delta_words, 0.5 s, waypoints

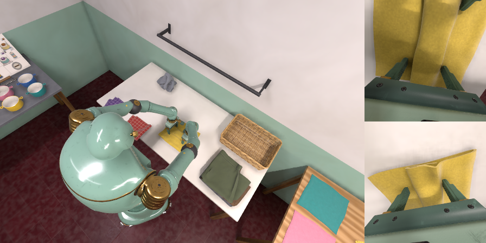R 107 1269 601, -10 99 4, -64 -4 -77, 84. L -2 1270 684, 5 99 -10, -64 -5 -77, 85. Base. Camera 1288, 5 86 51, 100 -6 0

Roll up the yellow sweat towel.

R left 1 up 2 near 1 tipaway 2 tipright 2 close 2 L left 2 up 1 near 1 tipaway 2 tipright 1 close 5 B500500500
